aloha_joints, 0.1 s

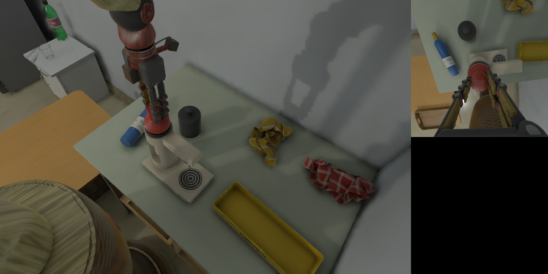R joints -13 -1 30 112 0 38 -166, 453 95 286, 0 -1 -100, -1 -100 1, 40. Torso joints 294. Camera 219 -325 801, 42 40 -81, 71 -71 2
[-0.221, -0.018, 0.531, 1.960, -0.007, 0.670, -2.903, 0.30, 0.294]

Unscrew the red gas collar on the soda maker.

[-0.221, -0.024, 0.534, 1.965, -0.007, 0.655, -2.915, 0.38, 0.294]
